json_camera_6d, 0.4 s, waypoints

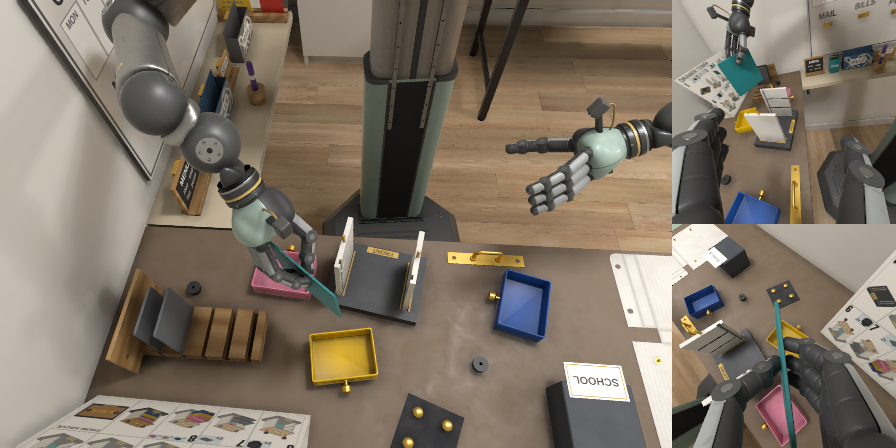R -54 72 657, 46 75 47, -71 63 -33, 0, tips 0 -10 144, 23 7 146, 0 6 147, -23 6 147. L 328 -91 736, -91 28 32, 5 -67 74, 126, tips 0 76 145, 23 -74 147, 0 -74 147, -23 -74 147. Base. Camera 1661, -3 -51 -86
{"right": {"position": [-0.054, 0.072, 0.657], "rotation": [0.543, 0.185, -0.819, -0.705, 0.630, -0.325], "gripper": 0.000, "thumb": [0.000, -0.010, 0.144], "index": [0.023, 0.007, 0.146], "middle": [0.000, 0.006, 0.147], "ring": [-0.023, 0.006, 0.147]}, "left": {"position": [0.328, -0.091, 0.736], "rotation": [-0.419, -0.688, -0.593, 0.051, -0.670, 0.741], "gripper": 0.126, "thumb": [0.000, 0.076, 0.145], "index": [0.023, -0.074, 0.147], "middle": [0.000, -0.074, 0.147], "ring": [-0.023, -0.074, 0.147]}, "base": [0.000, 0.000, 0.000]}

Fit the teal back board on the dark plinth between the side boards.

{"right": {"position": [0.051, 0.016, 0.661], "rotation": [0.660, -0.190, -0.726, -0.313, 0.810, -0.496], "gripper": 0.000, "thumb": [0.000, 0.012, 0.131], "index": [0.023, -0.005, 0.141], "middle": [0.000, -0.007, 0.140], "ring": [-0.023, -0.008, 0.140]}, "left": {"position": [0.328, -0.091, 0.736], "rotation": [-0.419, -0.688, -0.593, 0.051, -0.670, 0.741], "gripper": 0.126, "thumb": [0.000, 0.076, 0.145], "index": [0.023, -0.074, 0.147], "middle": [0.000, -0.074, 0.147], "ring": [-0.023, -0.074, 0.147]}, "base": [0.000, 0.000, 0.000]}
